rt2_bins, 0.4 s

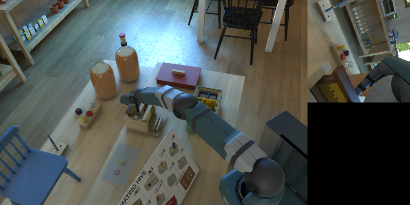R 158 -785 949, -36 -30 -88, 64 -77 0, 6, tips 16 32 124, 16 62 125, 7 44 67. Base. Camera 490 196 2065, -29 -61 -74, -86 51 -8

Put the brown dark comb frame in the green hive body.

0 144 131 191 127 128 134 255 128 128 128 128 128 128 128 129 126 128 128 128
